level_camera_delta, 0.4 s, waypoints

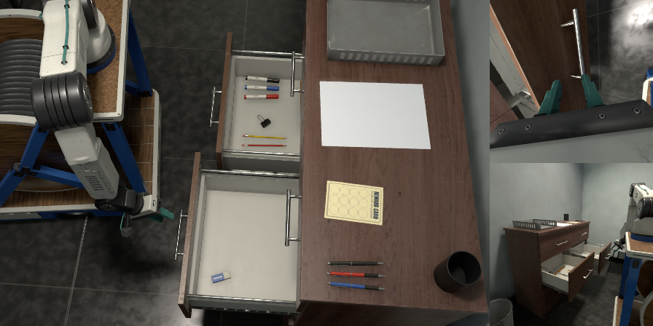R -239 1584 549, 58 81 -2, -81 58 0, 36. Camera 2155, 1 91 42, 100 -1 0

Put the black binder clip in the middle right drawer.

R582420590498478525515
